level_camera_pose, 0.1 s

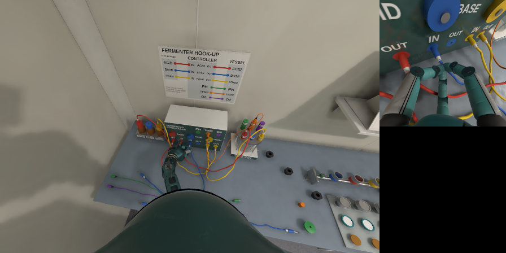R -8 820 448, 59 59 55, 56 19 -80, 0, tips 0 -4 149, 8 5 152, -7 4 153. Base. Camera 875, 0 79 62, 100 0 0
R498705362559559555556519420000t500500500i500500500m500500500 B500500500

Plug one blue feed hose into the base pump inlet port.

R498705362559558556557519420020t500483503i509506500m489507499
